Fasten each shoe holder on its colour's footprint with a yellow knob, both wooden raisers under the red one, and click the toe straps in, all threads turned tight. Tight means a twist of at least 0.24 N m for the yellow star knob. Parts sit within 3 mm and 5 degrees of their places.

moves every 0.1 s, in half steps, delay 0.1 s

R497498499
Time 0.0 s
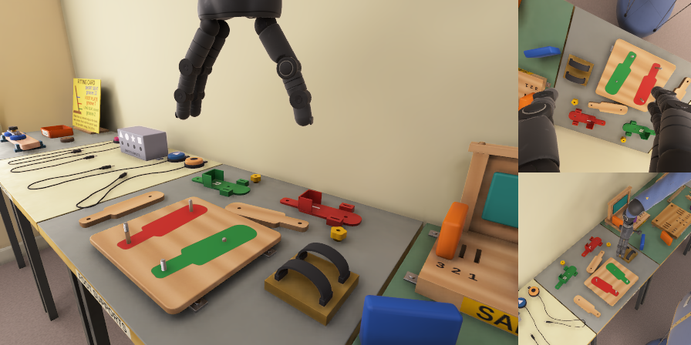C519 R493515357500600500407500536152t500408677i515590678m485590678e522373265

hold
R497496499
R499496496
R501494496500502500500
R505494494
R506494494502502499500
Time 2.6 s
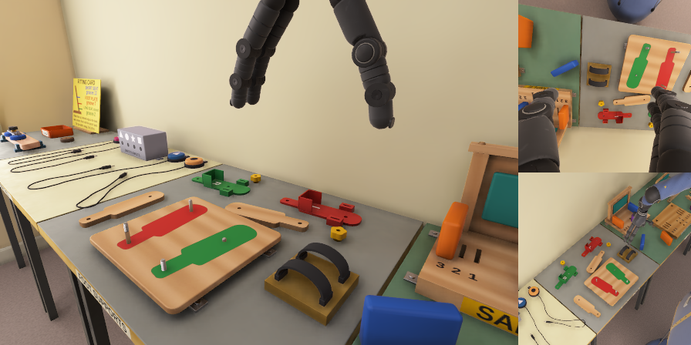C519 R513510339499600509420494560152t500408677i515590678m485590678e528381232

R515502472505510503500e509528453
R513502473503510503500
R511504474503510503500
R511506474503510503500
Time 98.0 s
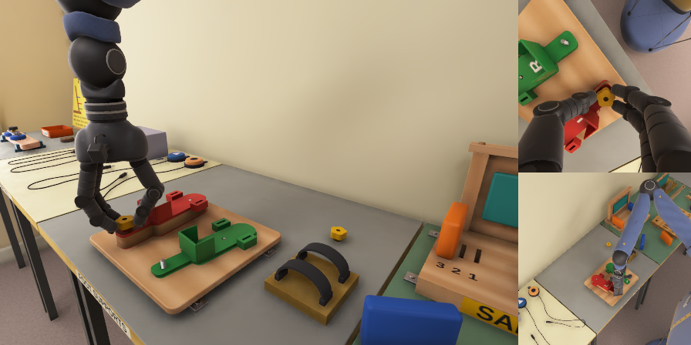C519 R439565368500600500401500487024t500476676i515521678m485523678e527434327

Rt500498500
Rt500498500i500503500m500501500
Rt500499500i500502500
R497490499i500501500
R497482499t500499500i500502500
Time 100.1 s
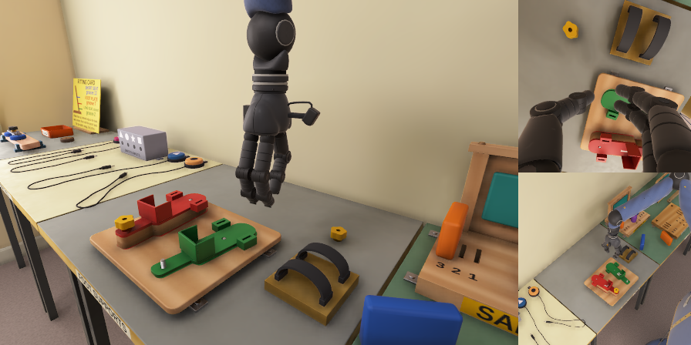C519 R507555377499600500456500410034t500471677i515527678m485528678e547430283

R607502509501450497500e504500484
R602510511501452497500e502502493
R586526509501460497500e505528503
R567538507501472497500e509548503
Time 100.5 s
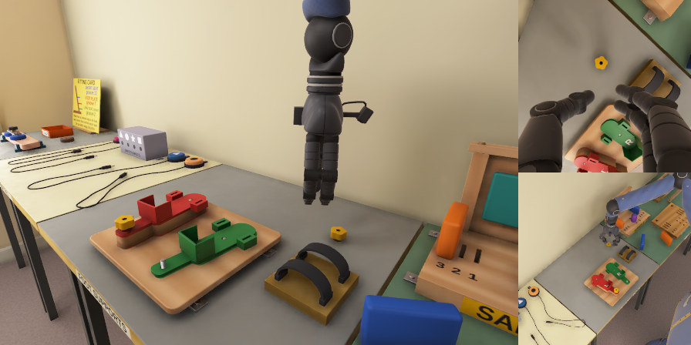C519 R530556379499600500491500400034t500471677i515527678m485528678e548430279

R540546502501486497500e508548506
R516544499
R500532500
R496520499
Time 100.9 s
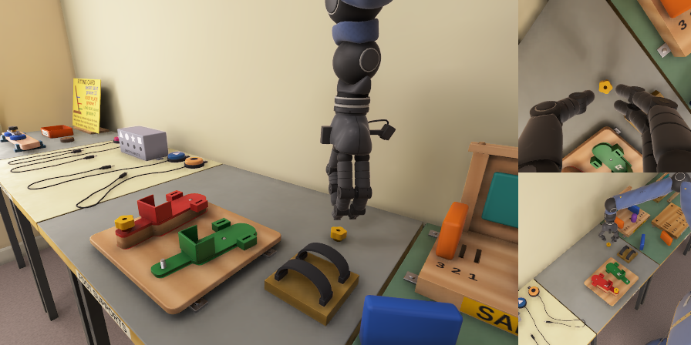C519 R540565381499600500504500400034t500471677i515527678m485528678e549438280

R496508499
hold
hold
R497498499
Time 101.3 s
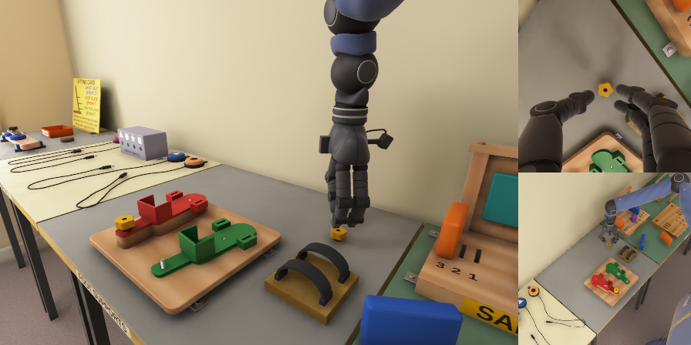C519 R540568381500600501504501400034t500471677i515527678m485528678e549439280

R497502499
R497510499
R497522499e502526508
R497532499500502500500e504542507
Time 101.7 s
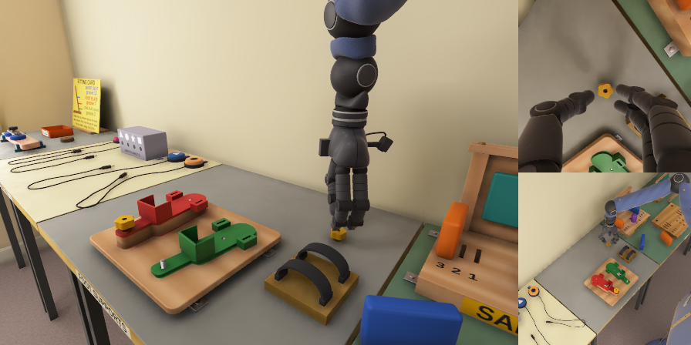C519 R540570381500600501504501400034t500471677i515527678m485528678e549440281

R497532499e503540510
R497526499
R497516499
R497508499
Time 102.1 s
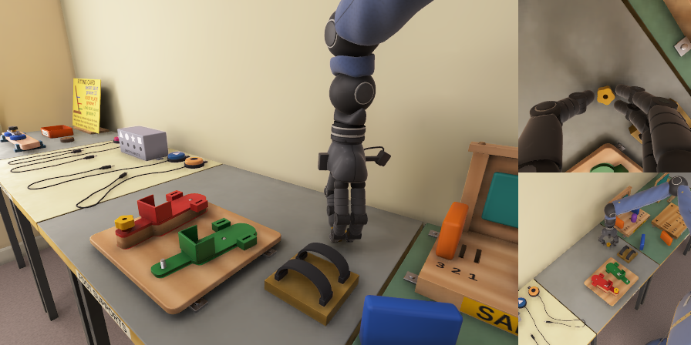C519 R540578381500600500503500400034t500471677i515527678m485528678e550446281

R497502499
hold
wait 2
Rt500505500i500496500m500494500
hold
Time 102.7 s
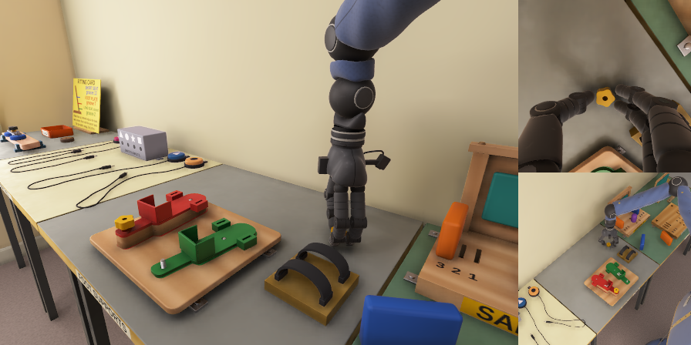C519 R540578380500600501503501400034t500471677i515527678m485528678e550447281

Rt500505500i500496500m500494500
Rt500505500i500495500m500494500
Rt500501499i500499500m500498499
Rt500505498i500497499m500496498
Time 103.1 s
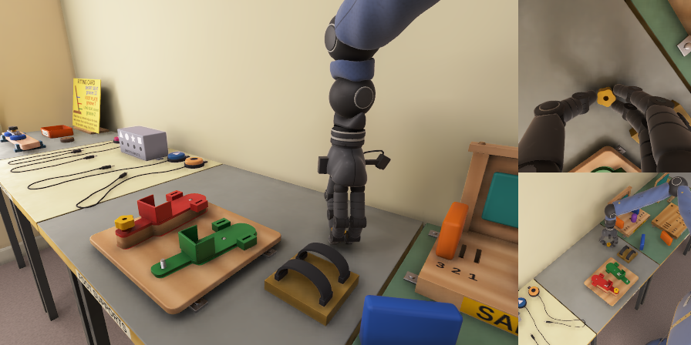C519 R540578381500600501503501400025t500476677i515524678m485522679e550447281

Rt500510496i500494498m500493497
Rt500513496i500492497m500491497
Rm500491497
Ri500491497m500490497
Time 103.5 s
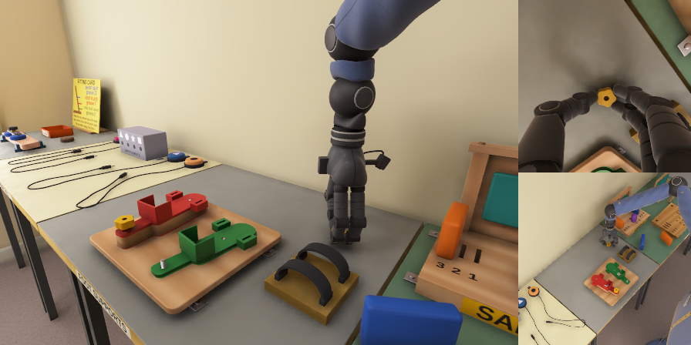C519 R540578380500600501503501400023t500477676i515523678m485522678e550447281

hold
hold
R498486501
R497474499
R496452499
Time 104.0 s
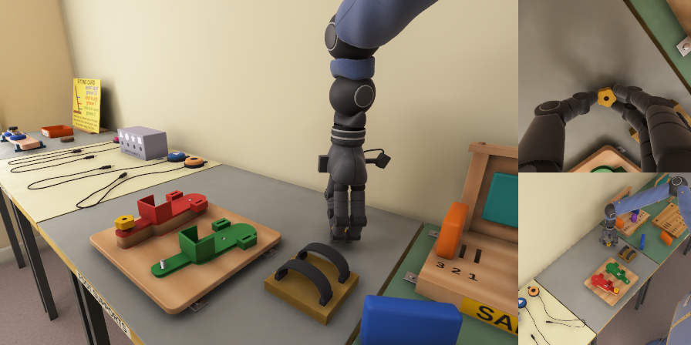C519 R540577381500600501503501400023t500477676i515523678m485521678e550447281

R492434496497498499500
R481414493497486499500
R462408486500474500500e498460480
R436420476500462500500
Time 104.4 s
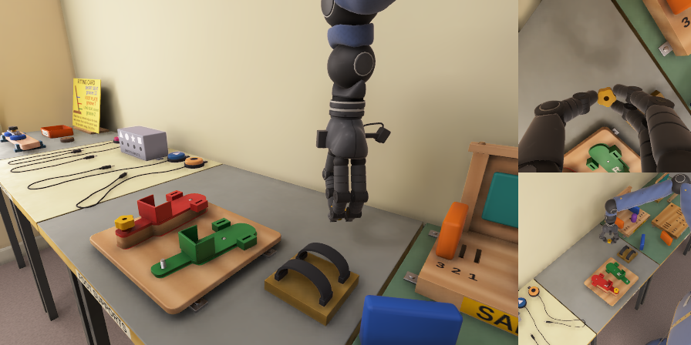C519 R536561379500600501512501401023t500477676i515523678m485521678e550439277

R412442466498454501500
R398468462498450501500
R392486462498450501500
R391496460498450501500e499496503
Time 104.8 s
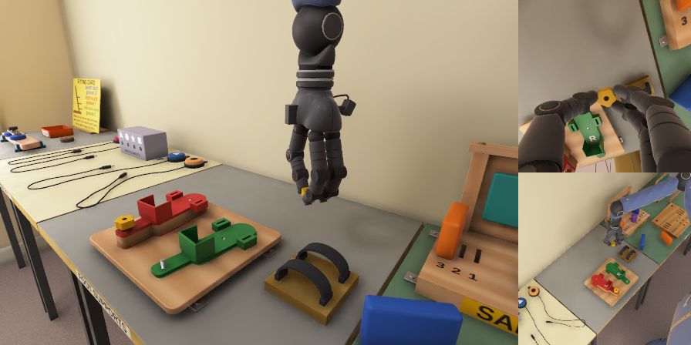C519 R520553373501600501541501409023t500477676i515523678m485521678e550435273

R391498458499448503500e497492505
R389498459499448503500e497492509
R389498459499450503500e495494518
R390498461498450501500e495492525
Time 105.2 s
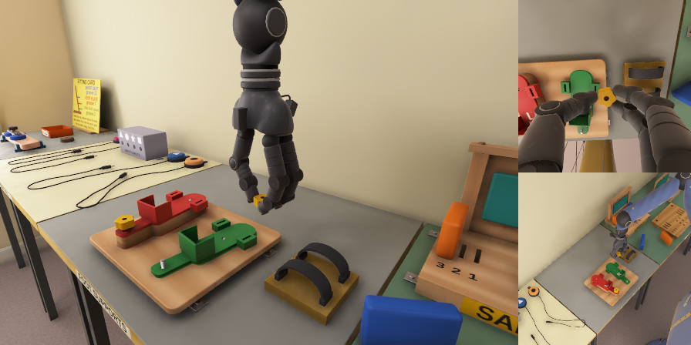C519 R498553364501600501571500430023t500477676i515523678m485521678e549433275

R390498461499450503500e494496529
R391500460499450503500e490496536
R395504459501450502500e489494539
R405514462501456502500
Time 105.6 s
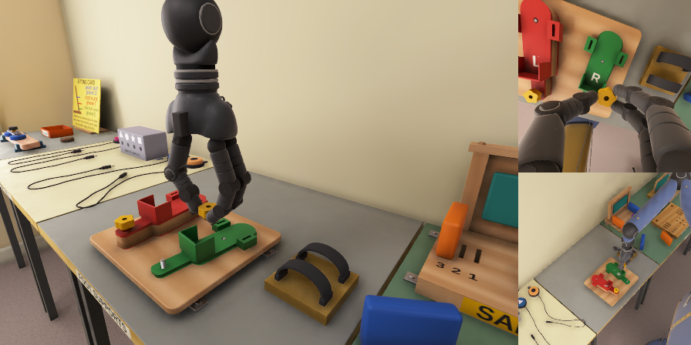C519 R473553354501600501593500464023t500477676i515523678m485521678e546430285

R417524469499466503500
R441532478498478501500
R463536488500488500500
R481532493
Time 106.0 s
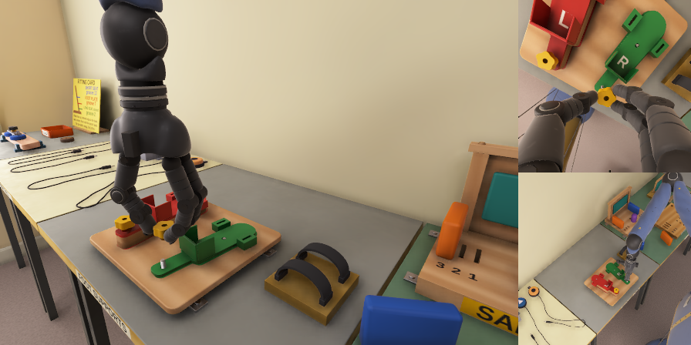C519 R461560349501600501598499481023t500477676i515523678m485521678e543433296

R492522496
R497516497
R497516499
R498514501e503510497
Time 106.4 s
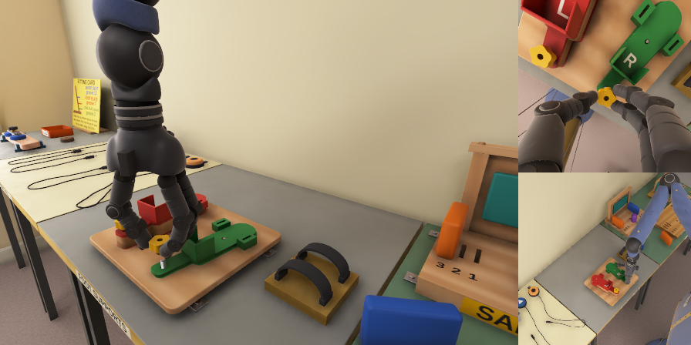C519 R460564349500600501598500482023t500477676i515523678m485521678e544435297

R497512499e505506494
hold
hold
hold
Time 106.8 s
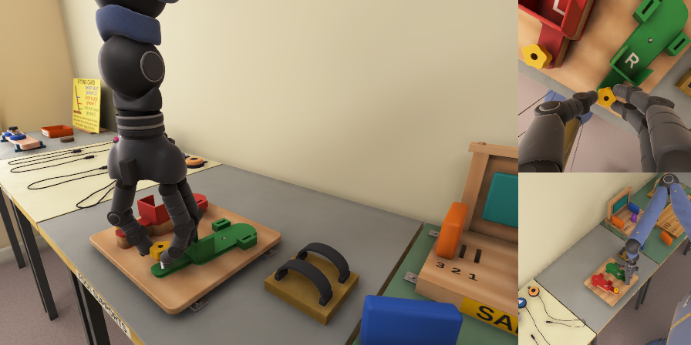C519 R460567349500600501598500482023t500477676i515523678m485521678e543437298

R498500501498498501500
R498502501
R497504499
R497504499
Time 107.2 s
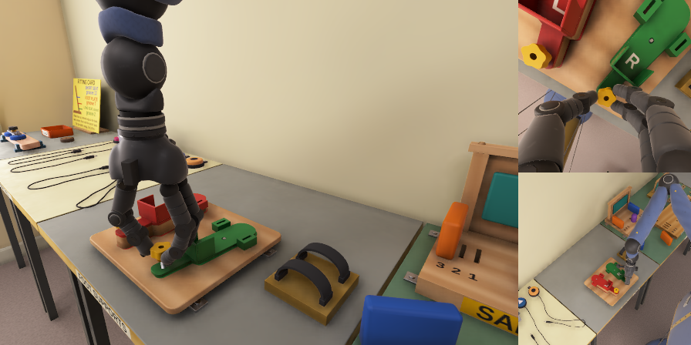C519 R460568349500600500598500483023t500477676i515523678m485521678e543437298

R497506499
R497508499
R497508499
R497506499500502500500
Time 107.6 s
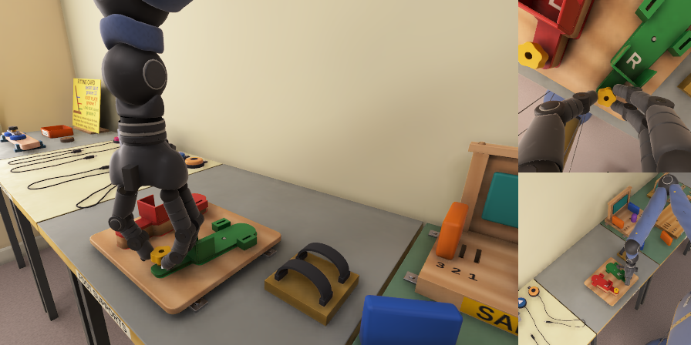C519 R460569349500600500598500483023t500477676i515523678m485521678e543438299

R498504501500518500500
R498502501500534500500
R498502501500542500500
R498502501500544500500e503504495
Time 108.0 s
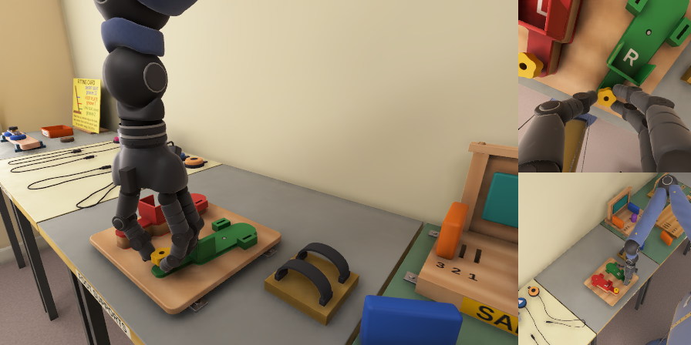C519 R460570349500600500593500464022t500477676i515523677m485521678e544440299

R498502501500544500500
R498502501500546500500
R498502501500546500500
R498502501500542500500
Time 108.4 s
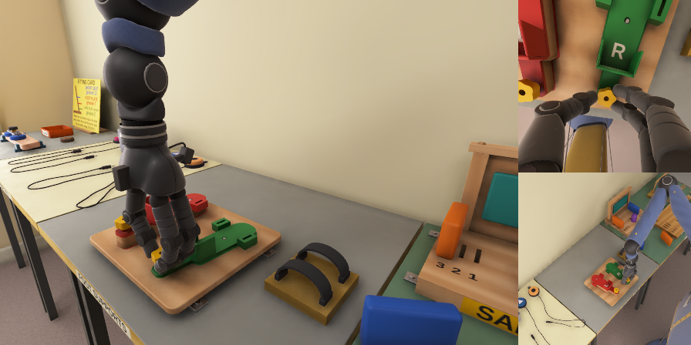C519 R460570349500600500579500439022t500477676i515523677m485521678e544440299

R498502501500526500500
hold
hold
Rt500508497i500493498m500493498
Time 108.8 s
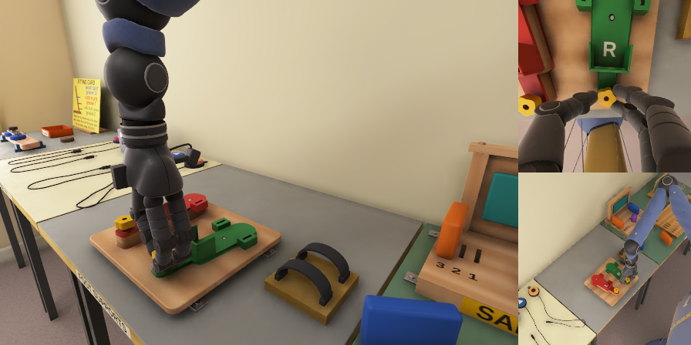C519 R460570349500600500569500428024t500477676i515524677m485522678e544440299

Rt500503499i500498499m500498499
Rt500499500i500501500m500501500
Rt500498500i500502500m500502500
Rt500497500i500503500m500503500
Rt500496500i500504500m500504500
Rt500493500i500507500m500508500
Ri500504500m500506500
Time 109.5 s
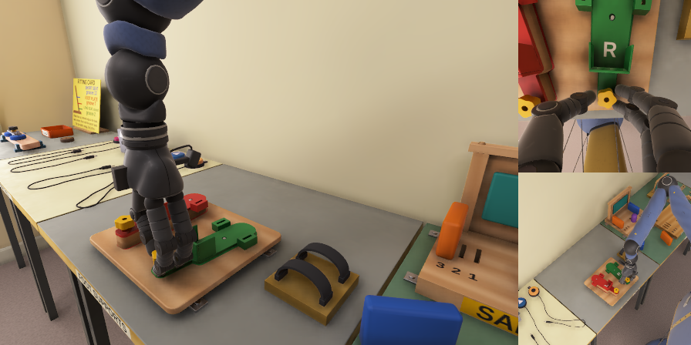C519 R460571349500600500569500428032t500473676i515527677m485526678e544441299

Rm500503500
Ri500500501
R501496497
R522496495e511498467
R544496493500502500500
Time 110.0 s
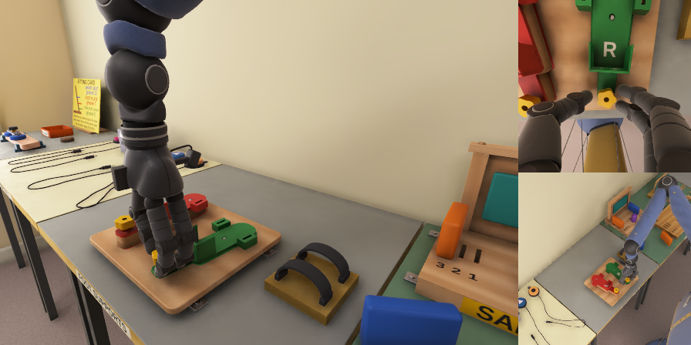C519 R460570349500600500569500428040t500468676i515531678m485531678e544441298

R549496489
R540498481
R529498470t500505499
R515498460t500507499
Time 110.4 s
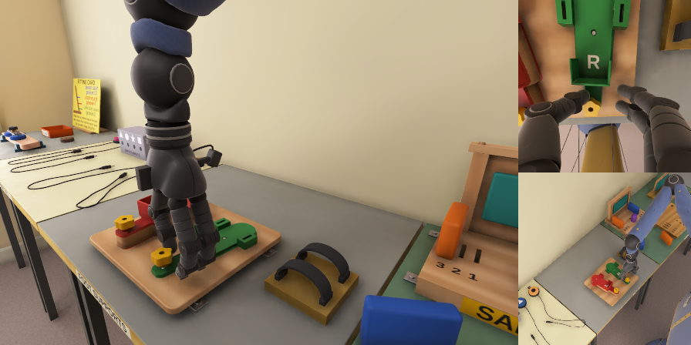C519 R470570348499600500568501427046t500462677i515531678m485531678e548441287

R496498453t500507499
R480498454t500506499e506504479
R464498463e501500502
R456500480t500497501e494498527
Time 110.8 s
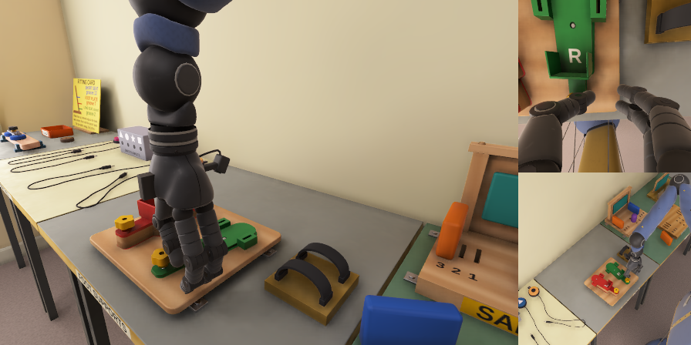C519 R472570340499600500567501426034t500474675i515531678m485531678e550442280

R454500500t500495502
R457500515t500492502
R468500531t500490503
R479500542t500487503
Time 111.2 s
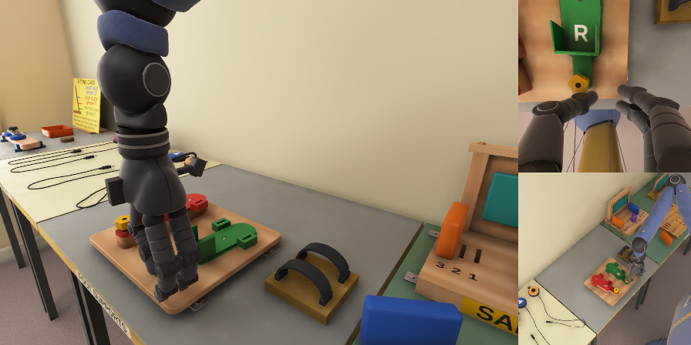C519 R463570338500600500568500427031t500477674i515531678m485531678e548441288

R498498549t500486503
R516500545t500491501
R528502531
R534498515t500501500e510500470
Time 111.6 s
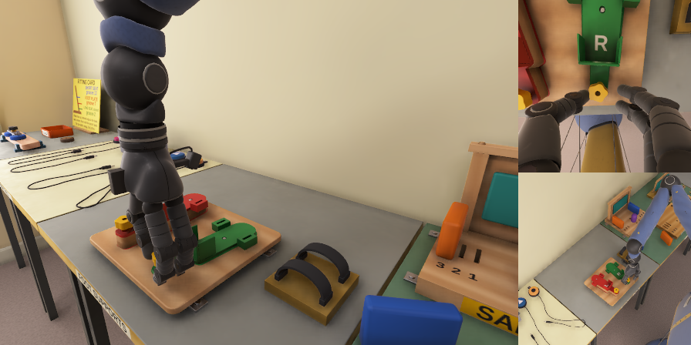C519 R462570346499600500569500428046t500463678i515531678m485531678e545441294

R535496500t500504500e512500459
R531496486t500506499e514504452
R525498473t500508499
R515498460t500510498
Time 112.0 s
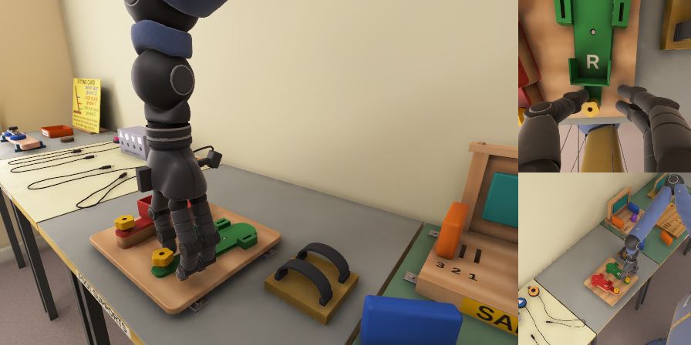C519 R469571348499600500568501427048t500461678i515531678m485531678e548441288

R498498453t500510498
R479498452t500507498
R464498465
R457498482t500498501
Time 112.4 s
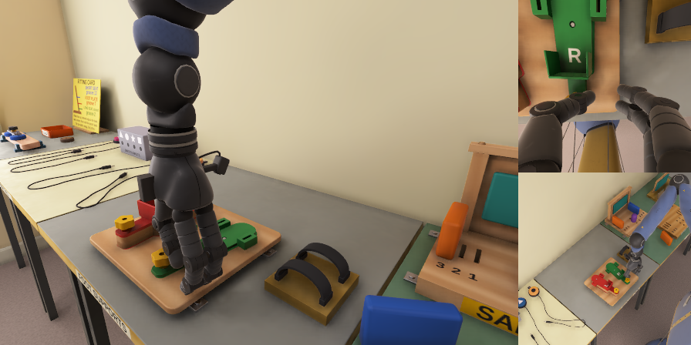C519 R471571340499600500568501426034t500474675i515531678m485531678e550442280

R456498499t500495502e490496541
R458500513t500492502e488492548
R467500529t500490503
R477500541t500487503
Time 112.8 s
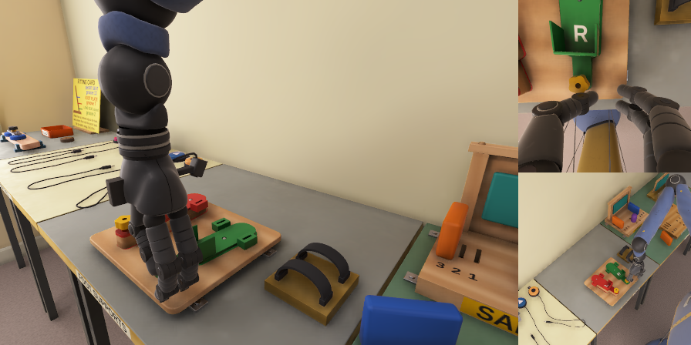C519 R463571338500600500568500427030t500478674i515531678m485531678e548441288

R496498549t500485503
R512500546t500490502
R514502525
R502498508t500499500
